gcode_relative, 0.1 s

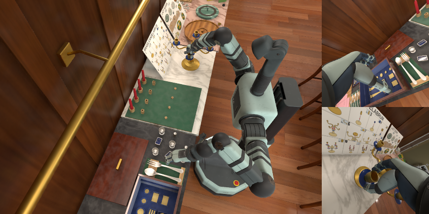R 389 -473 220, -1 0 -100, 35 -94 -1, 43, tips 13 12 104, 20 67 105, 6 67 105, -9 33 55. L 424 370 354, 0 0 -100, -100 -1 0, 81, tips 13 10 103, 18 -89 104, 3 -89 105, -11 -90 102. Base. Camera 445 746 1344, 8 -55 -83, -99 -11 -2

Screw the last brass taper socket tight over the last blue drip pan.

T1 G91 G1 X-0.4 Y-0.3 Z-0.2 A0.3 B-0.2 C11.7 S42.7
T2 G91 G1 X-0.4 Y-0.6 Z0.3
